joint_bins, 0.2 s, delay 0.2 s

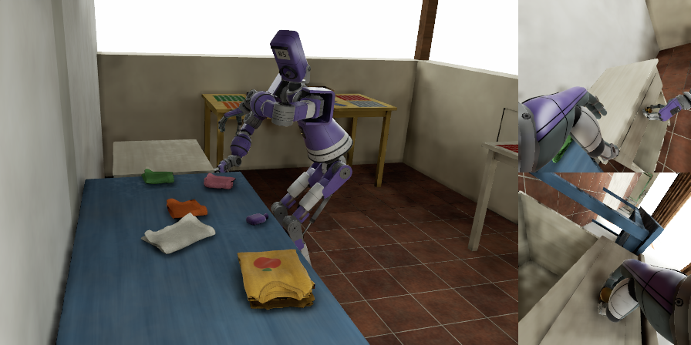R joints 61 48 -88 77 -112 -43 83, 536 -193 679, 99 -4 -11, 4 100 0, 11, tips 17 39 120, 20 61 123, 4 68 123, -13 73 122. L joints 122 47 -86 134 57 -67 59, 451 28 984, 11 -7 -99, -81 57 -13, 60, tips 15 -9 124, 21 -84 126, 4 -84 125, -12 -85 122. Torso joints 375. Base. Camera 1028 2269 1560, -30 -90 -32, -95 30 5

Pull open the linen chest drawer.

128 128 128 127 128 128 129 57 128 126 130 128 129 129 128 129 129 128 127 128 128 127 128 128 128 128 128 160 128 128 128 128 128 128 128 128 128 128 128 128 128 128 128 128
